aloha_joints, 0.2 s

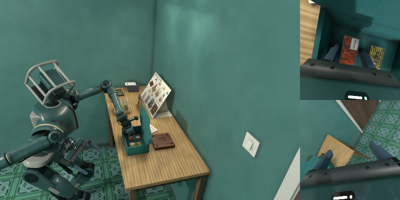R joints 76 125 -42 141 -91 62 73, 323 -435 270, 79 -21 -58, -51 -76 -41, 110. L joints 107 14 -120 92 -102 63 93, 550 56 20, 44 8 -89, 18 -98 0, 61. Torso joints 272. Base. Camera 477 -1218 1029, 12 87 -48, 99 -11 5
[1.875, 0.250, -2.096, 1.606, -1.779, 1.101, 1.624, 0.56, 1.327, 2.190, -0.740, 2.455, -1.584, 1.090, 1.273, 1.00, 0.272, 0.000, 0.000, 0.000]

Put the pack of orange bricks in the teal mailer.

[1.875, 0.250, -2.096, 1.607, -1.779, 1.101, 1.624, 0.59, 1.327, 2.190, -0.740, 2.455, -1.584, 1.090, 1.273, 1.00, 0.272, 0.000, 0.000, 0.000]
